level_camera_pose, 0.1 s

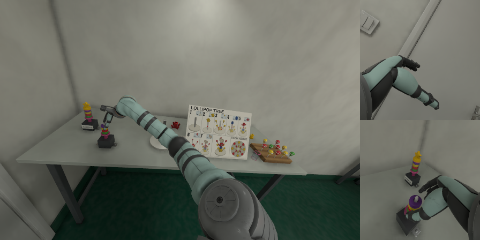R -319 384 524, -43 87 -23, -49 -1 87, 36, tips 13 5 104, 13 73 106, 5 36 62. L -390 218 -419, -47 0 88, 80 41 43, 81, tips 13 10 103, 18 -89 104, 3 -89 105. Base. Head -58 23. Camera 517, 9 48 87, 98 -18 0
R420596381457587477451499587036t500500500i500500500m500500500 L403554145453500588580541543081t500500500i500500500m500500500 B500500500 E500500

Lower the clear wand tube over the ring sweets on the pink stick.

R423593383457587477451499587037m499501499 E501500
